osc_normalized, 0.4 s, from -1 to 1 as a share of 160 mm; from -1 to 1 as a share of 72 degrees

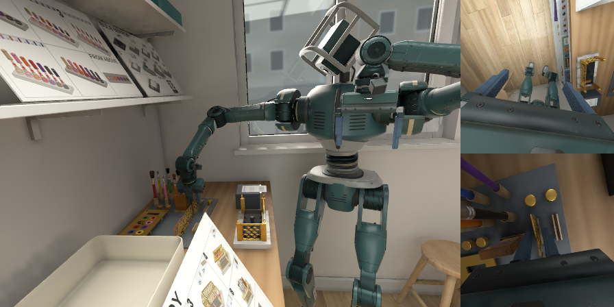R 343 -539 58, -31 -13 -94, -38 92 0, 23. L 402 112 379, 0 0 -100, 0 -100 0, 110. Base. Camera 1068 155 517, -80 -54 -24, -55 84 -6

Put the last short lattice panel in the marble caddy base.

[0.002, 0.001, -0.005, 0.000, 0.000, 0.000, 1.00, 0.000, 0.000, 0.000, 0.000, 0.000, 0.000, -1.00, 0.000, 0.000, 0.000]
